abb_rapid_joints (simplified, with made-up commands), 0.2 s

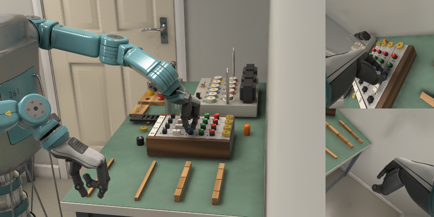R joints 79 75 -81 121 52 -61 55, 484 -332 133, 0 0 -100, 100 -1 0, 12, tips 15 28 124, 15 66 125, 6 44 75. L joints 86 3 -87 50 45 -98 112, 628 132 94, 0 0 -100, -42 -91 0, 4, tips 15 -33 124, 16 -59 126, 7 -44 72. Torso joints 305. Base. Camera 855 -1104 643, -23 91 -36, 97 22 -6
T_ROB_R: MoveAbsJ [79.2,75.4,-81.0,121.1,52.0,-60.9,55.1], v10, fine, tool0;
T_ROB_R: g_MoveTo 12.1;
T_ROB_R: Set_thumb [14.8,28.0,124.0];
T_ROB_R: Set_index [15.4,66.4,125.1];
T_ROB_R: Set_middle [6.4,44.0,74.7];
T_ROB_L: MoveAbsJ [85.6,2.8,-87.4,49.8,45.5,-98.4,111.5], v10, fine, tool0;
T_ROB_L: g_MoveTo 3.9;
T_ROB_L: Set_thumb [14.9,-32.9,124.3];
T_ROB_L: Set_index [16.0,-59.5,125.6];
T_ROB_L: Set_middle [6.5,-44.1,71.7];
Set_torso [305.1];
Set_base [0.0,0.0,0.0];

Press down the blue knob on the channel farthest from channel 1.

T_ROB_R: g_MoveTo 11.9;
T_ROB_R: Set_thumb [15.0,28.3,124.0];
T_ROB_R: Set_index [15.2,66.0,125.1];
T_ROB_L: g_MoveTo 0.0;
T_ROB_L: Set_thumb [16.9,-44.9,120.3];
T_ROB_L: Set_index [18.0,-47.5,121.6];
T_ROB_L: Set_middle [6.5,-44.1,68.7];
Set_base [0.1,0.1,0.0];
